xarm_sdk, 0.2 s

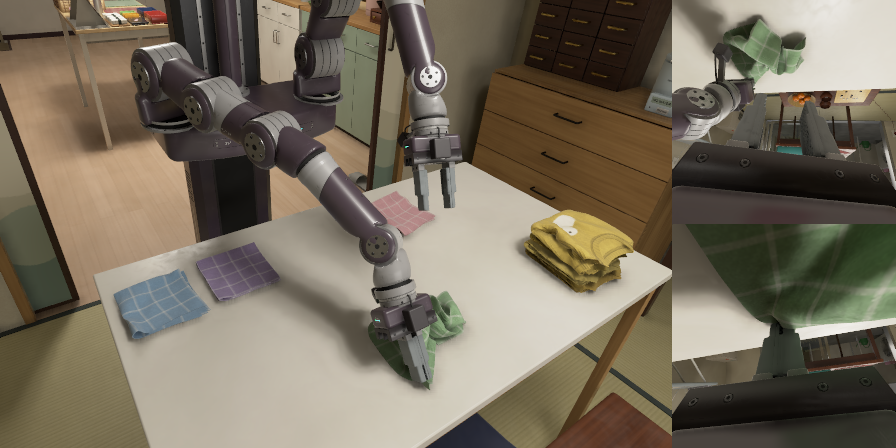R 736 -10 800, 63 -2 -78, 3 100 0, 2. L 561 148 990, 50 -17 -85, 33 94 1, 41. Base. Camera 1063 -414 1420, -69 47 -56, 54 84 4
right.set_servo_cartesian([736.1, -9.6, 799.5, 179.9, 39.0, 178.0])
right.set_gripper_position(20)
left.set_servo_cartesian([560.9, 147.9, 989.6, 179.7, 32.2, 160.5])
left.set_gripper_position(368)
base.move(0.0, 0.0, 0.0)

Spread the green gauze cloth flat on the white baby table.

right.set_servo_cartesian([733.0, -10.8, 797.2, 180.0, 38.5, 178.0])
right.set_gripper_position(0)
left.set_servo_cartesian([561.5, 147.8, 989.3, 179.7, 32.1, 160.5])
